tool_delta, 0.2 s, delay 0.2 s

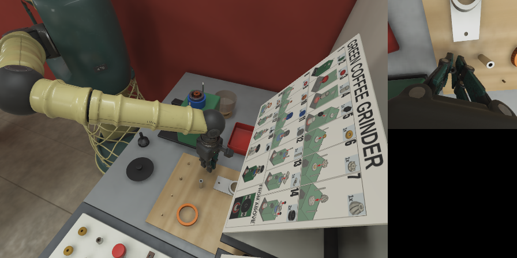R 42 675 416, 0 100 0, -72 0 -70, 9. Camera 1491, -1 75 66, 100 2 0

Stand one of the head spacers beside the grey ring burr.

R491497454500500489491
